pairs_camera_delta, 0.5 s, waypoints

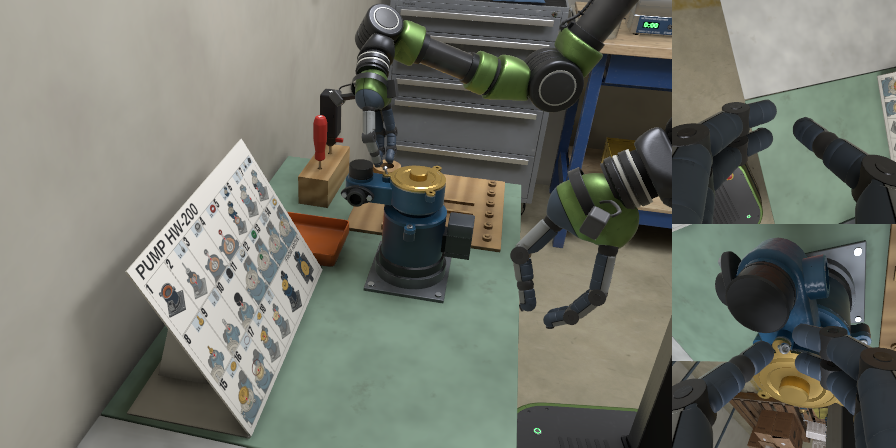R 81 -122 1196, 13 97 18, 39 -22 89, 14, tips 0 -16 146, 12 15 147, -12 15 147. L 226 89 720, -37 89 27, -83 -45 33, 13, tips 0 15 145, 12 -14 147, -12 -15 147. Base. Camera 740, 2 -85 -52

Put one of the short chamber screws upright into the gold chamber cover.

R: position x=+2 y=+15 z=+2 grip=-1 thumb thumb_x=+0 thumb_y=+1 thumb_z=+0 index index_x=+0 index_y=-1 index_z=+0 middle middle_x=+0 middle_y=+0 middle_z=+0 | L: position x=+0 y=+0 z=+0 rotation rx=+0.2 ry=+0.4 rz=-0.1 grip=-1 thumb thumb_x=+0 thumb_y=-1 thumb_z=-1 index index_x=+0 index_y=+0 index_z=+0 middle middle_x=+0 middle_y=+0 middle_z=+0 | base forward=+0 left=+0 turn_left=+0.0
